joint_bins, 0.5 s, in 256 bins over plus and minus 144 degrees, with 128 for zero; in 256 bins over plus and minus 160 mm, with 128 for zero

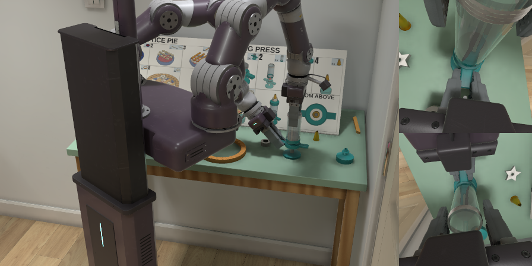R joints -4 33 24 95 0 29 -113, 455 -165 934, -1 0 -100, 89 45 -1, 54. L joints -29 58 21 95 -43 -38 6, 437 -125 841, 26 -62 -74, -92 -38 0, 17. Torso joints 767. Base. Camera -810 -999 1679, 62 63 -47, 70 -71 -2

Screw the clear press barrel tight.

128 130 125 130 128 127 127 114 128 128 128 128 128 128 128 1 128 128 128 128
